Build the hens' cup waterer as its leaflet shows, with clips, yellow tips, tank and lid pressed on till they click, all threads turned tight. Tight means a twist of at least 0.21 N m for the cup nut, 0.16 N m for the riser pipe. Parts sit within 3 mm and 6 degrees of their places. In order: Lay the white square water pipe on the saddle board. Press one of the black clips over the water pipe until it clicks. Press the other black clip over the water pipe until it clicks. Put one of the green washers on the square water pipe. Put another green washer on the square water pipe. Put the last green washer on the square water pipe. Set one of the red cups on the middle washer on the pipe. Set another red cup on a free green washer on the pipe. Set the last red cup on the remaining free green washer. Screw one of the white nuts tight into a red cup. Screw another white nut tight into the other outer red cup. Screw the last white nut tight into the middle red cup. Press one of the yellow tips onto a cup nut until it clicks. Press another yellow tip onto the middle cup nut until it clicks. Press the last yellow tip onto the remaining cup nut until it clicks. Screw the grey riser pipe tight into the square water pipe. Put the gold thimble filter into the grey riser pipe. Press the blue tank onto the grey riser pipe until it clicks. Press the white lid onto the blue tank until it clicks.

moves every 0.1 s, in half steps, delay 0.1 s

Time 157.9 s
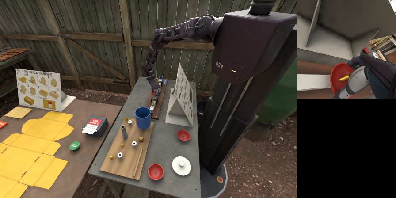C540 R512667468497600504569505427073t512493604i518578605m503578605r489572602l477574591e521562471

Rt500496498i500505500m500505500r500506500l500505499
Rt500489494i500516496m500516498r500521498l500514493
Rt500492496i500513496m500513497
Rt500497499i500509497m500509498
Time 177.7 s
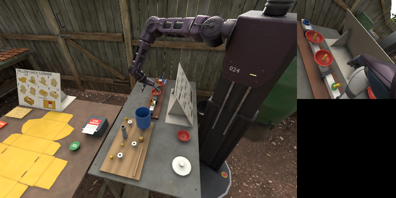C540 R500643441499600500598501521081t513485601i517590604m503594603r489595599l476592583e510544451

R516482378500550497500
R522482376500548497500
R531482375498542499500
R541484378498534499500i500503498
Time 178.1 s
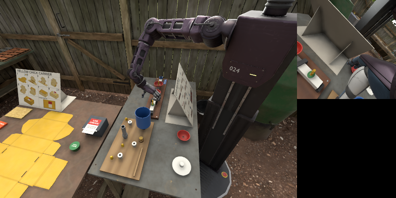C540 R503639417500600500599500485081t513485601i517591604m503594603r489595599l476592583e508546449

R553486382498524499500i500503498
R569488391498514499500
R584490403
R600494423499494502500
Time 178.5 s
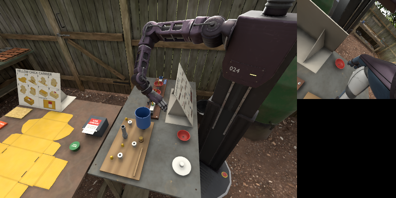C540 R514636393501600500595499468081t513485601i517590604m503594603r489595599l476592583e506550445

R612502443499486502500e485532463
R618518462500478500500
R614538474498472499500
R597568482498470499500
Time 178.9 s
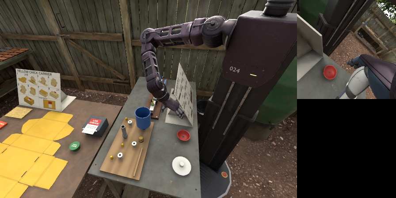C540 R535637381500600500597500476081t513485601i517590604m503594603r489595599l476592583e503557437

R575592485500468500500
R551608489500468500500
R535614494500468500500
R520602497500474500500
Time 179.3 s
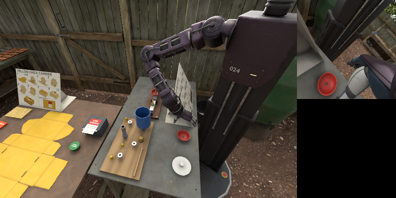C540 R551655378500600500600500498081t513485601i517590604m503594603r489595599l476592583e504574423

R510582500500480500500e520546455
R503556500499488502500
R501538498499494502500
R501520498
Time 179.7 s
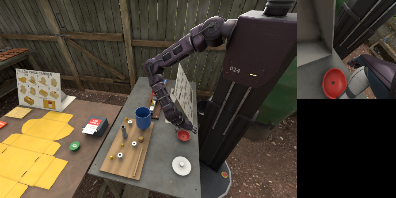C540 R554673377500600500599500514081t513485601i517591604m503594603r489595599l476592583e508585414

hold
hold
hold
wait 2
R502500501
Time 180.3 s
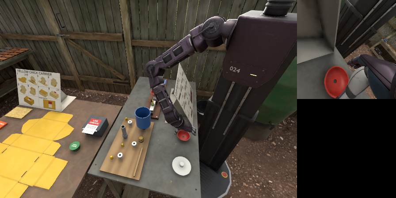C540 R554675377500600500599500514081t513485601i517591603m503594603r489595599l476592583e509586413

hold
hold
hold
R502512501
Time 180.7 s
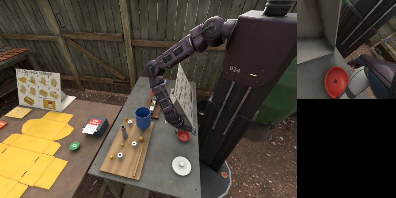C540 R554675377500600500599500514081t513485601i517591603m503594603r489595599l476592583e509586413

R502524501
R503532500
R503532500502498501500
R503524500i500503498
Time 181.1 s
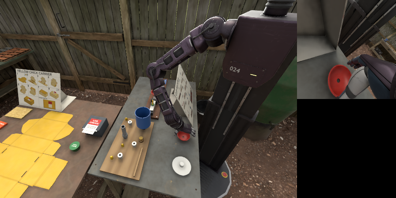C540 R554680378500600500599500514081t513485601i517591603m503594603r489595599l476592583e511588412

R501516498500500500500
hold
hold
hold
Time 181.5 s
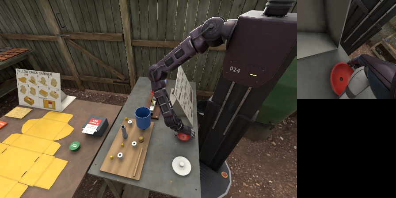C540 R554683378500600500599500515081t513485601i517591603m503594603r489595599l476592583e512590411

Rt500509504i500487502m500487502r500489503l501488507
Rt500510504
Rt500510503r500490502l501490506
Rt500503501i501494500m500488501r500487500l500490504
Rt500499500i500498501m500499501r500492500l500497501
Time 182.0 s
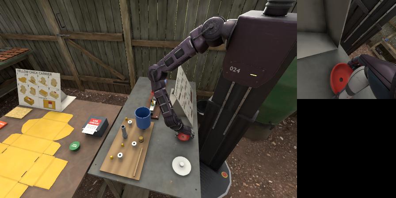C540 R554683378500600500599500515076t513492604i517580605m503582605r489584602l477581589e512590411

Rt500505501i500496501m500500501
Rt500513502i499494501m500501500
hold
Rt500516503i500488500m500494499r500495500l500496501
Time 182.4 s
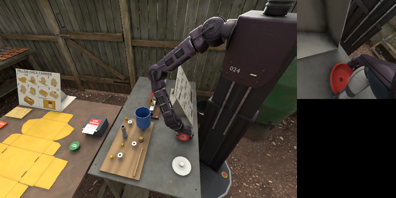C540 R554683378500600500599500515074t513493604i518580606m503580606r489576602l477577591e512590411

Ri500486500m500493499l500495501
hold
Ri500489500m500496500r500499500
hold
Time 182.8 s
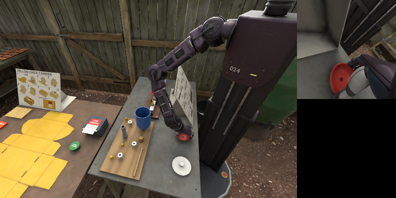C540 R554683378500600500599500515072t513492604i518577605m503577605r489573602l477573592e512590411

R500488500
R502466501
R500436500500498500500
R498408499500496500500
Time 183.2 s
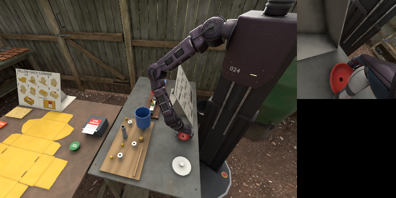C540 R554680378500600500599500515072t513492604i518577605m503577605r489574602l477573592e511589412

R492390501500494500500t502517503i499490501
R483382502498496499500
R470382507497500500500
R451386511496506499500
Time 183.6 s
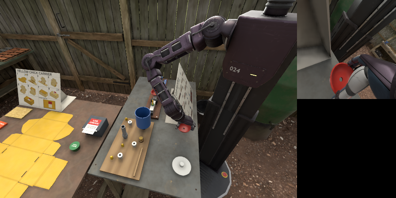C540 R552659378500600499598501518072t514493604i518578605m503577605r489574602l477573592e504577419

R429404516497514498500t499516503i499488500
R409434520497524498500
R394462529497532498500
R389484543498536499500
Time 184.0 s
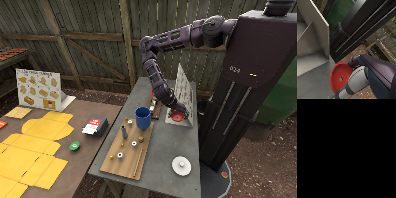C540 R538640381500600496600500508072t514492604i517577605m503577605r489574602l477573592e502561432

R395496561500538500500
R411500580503538500500
R430500598504532501500
R450500611505524504500
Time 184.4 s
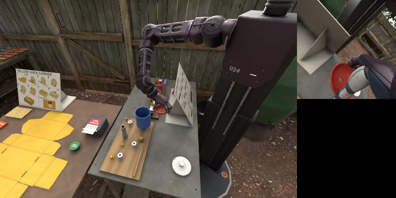C540 R517638394500600496598499482072t513492604i517577605m503577605r489574602l477573592e506550444

R465500617506514505500
R477500621506504505500
R484512619506496502500
R489532613504490501500
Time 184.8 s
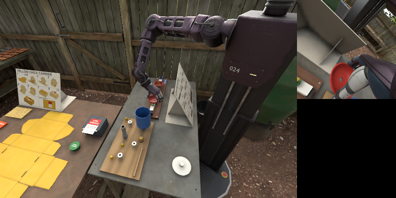C540 R508638418497600499596502471072t513492604i517577605m503577605r489574602l477573592e511541452

R490550591503488502500
R495562559503488502500t499516503m501496500r501499500
R498560526502490501500
R501546508
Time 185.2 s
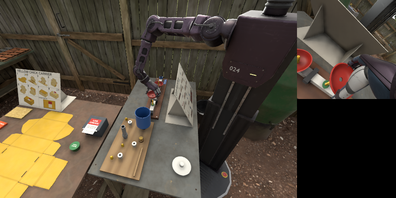C540 R506647437497600501597503477072t513493604i517577605m503577605r489574602l477573592e511544452

R502528501502498501500
hold
hold
hold
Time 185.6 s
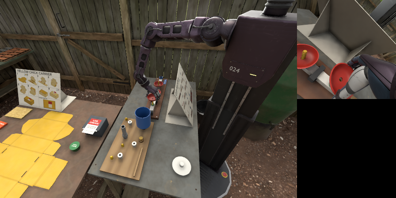C540 R506654438496600501598504480072t513493604i517577605m503577605r490574602l477573592e509549449

hold
hold
R499502494
R500504493
hold
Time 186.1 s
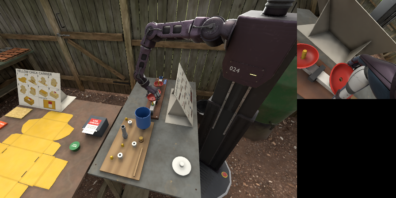C540 R505654438496600501598504480072t513493604i517577605m503577605r490574602l477573592e509550449

hold
Rt500515503
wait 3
R501500498
R501502498
R501506498
R501508498t501514503m500497500
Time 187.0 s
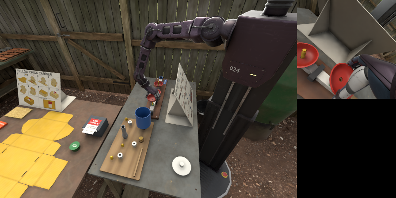C540 R505655438496600501598504480072t513492604i517577605m503577605r490574602l477573592e509550449

R501510498
R501510498
R501510498
R501510498
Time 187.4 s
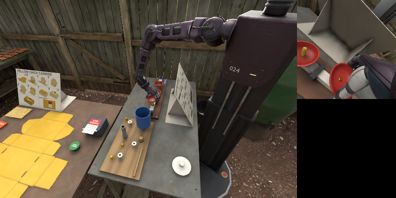C540 R505657438496600501598504480072t513492604i517577605m503577605r490574602l477573592e509552448

R501510498
R501510498
R501510498
R501510498e494508488
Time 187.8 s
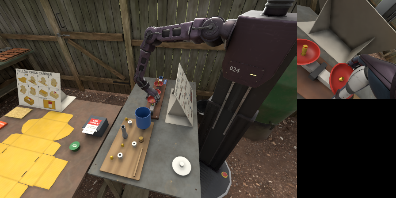C540 R505659438496600501598504480072t514492604i517577605m503577605r490574602l477573592e508554447

R501510498
R501510496
R503510500
R503510500
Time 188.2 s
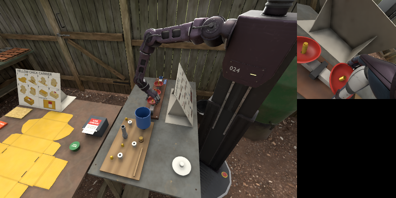C540 R505662438496600501598504480072t513492604i517577605m503577605r490574602l477573592e508556445

R501510498
R500510497
R501508498
R501508498
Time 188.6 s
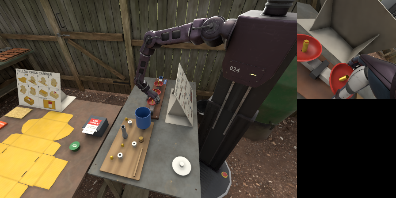C540 R505664438496600501598504480072t513492604i517577605m503577605r490574602l477573592e507558444

R501510498
R501508498
hold
hold
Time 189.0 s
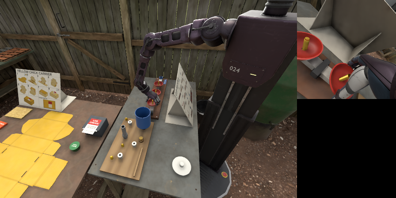C540 R505666438496600501598504480072t513492604i517577605m503577605r490574602l477573592e507560443

hold
hold
Rt499507502i499495501m501499500
Rt500499500i500499500m500499500r500499500
Rt500498499i500502500m500502500r500502500l500502500
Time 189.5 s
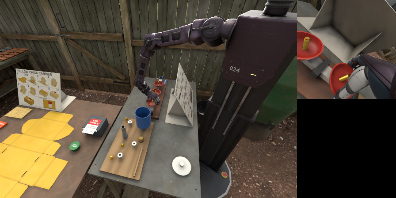C540 R505666438496600501598504480073t513492604i517578605m503577605r490574602l477573592e507560443

Rt500496499i500504500m500505500r500505500l500504500
Rt500491495i500513498m500516498r500517500l500512496
Rt500490494i500516496m500516497r500519497l500515493
Rt499495497i500511496
